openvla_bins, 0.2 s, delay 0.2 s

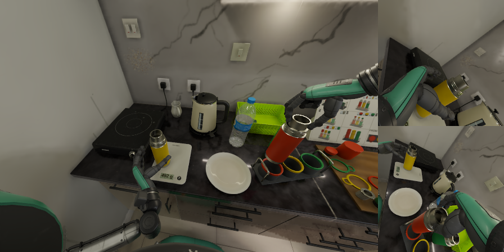R 336 -15 379, 1 74 67, -69 -48 54, 39, tips 15 20 124, 24 74 125, 5 74 125, -10 43 56, -22 42 51. L -133 106 488, 35 -63 70, 94 23 -26, 96, tips 15 12 123, 22 -105 124, 4 -106 125, -13 -107 121, -28 -105 102. Base. Head 10 40. Camera 555, -1 -74 -67

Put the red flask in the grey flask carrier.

131 138 135 127 127 128 64 128 131 127 128 128 128 129 127 127 128 128 128 128 128 128 128 128 128 128 128 128 255 128 128 128 128 128 128 128 128 128 128 128 128 128 128 128 128 128 128 128 128
